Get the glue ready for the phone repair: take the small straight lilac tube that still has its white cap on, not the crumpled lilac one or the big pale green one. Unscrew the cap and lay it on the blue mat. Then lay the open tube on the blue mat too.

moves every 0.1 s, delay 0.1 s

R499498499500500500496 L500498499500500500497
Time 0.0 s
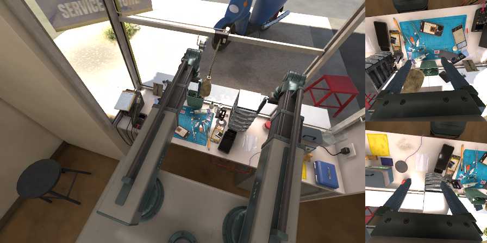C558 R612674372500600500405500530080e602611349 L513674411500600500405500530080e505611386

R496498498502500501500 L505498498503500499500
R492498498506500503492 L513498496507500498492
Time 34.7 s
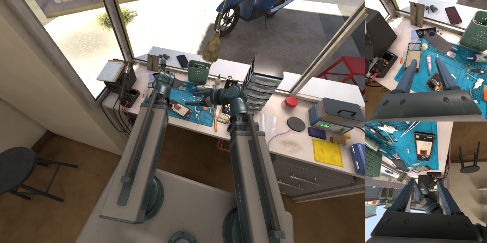C558 R508648378432559544446500416060e550611325 L474657414485572568598500521050e479611346

hold
hold
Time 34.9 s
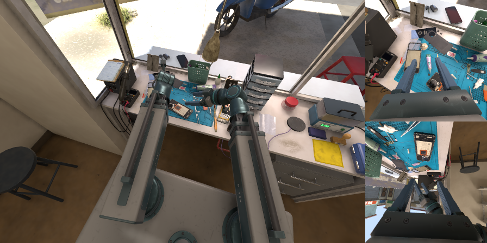C558 R508648378432559544446500416060e550611325 L474657414485572568598500521050e479611346

hold
hold
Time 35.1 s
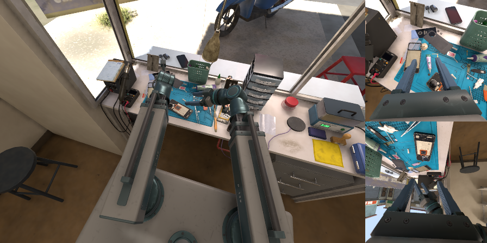C558 R508648378432559544446500416060e550611325 L474657414485572568598500521050e479611346

hold
hold
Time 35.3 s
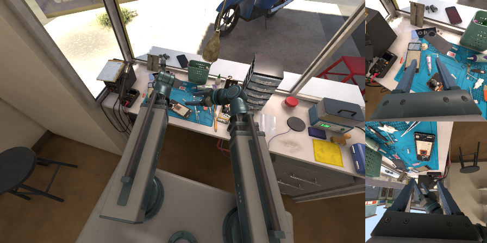C558 R508648378432559544446500416060e550611325 L474657414485572568598500521050e479611346

hold
hold
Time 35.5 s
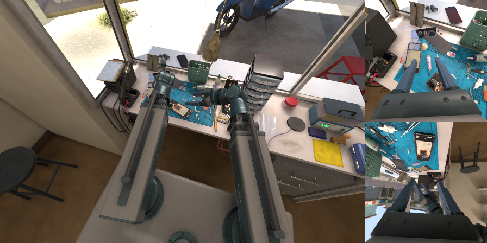C558 R508648378432559544446500416060e550611325 L474657414485572568598500521050e479611346

done
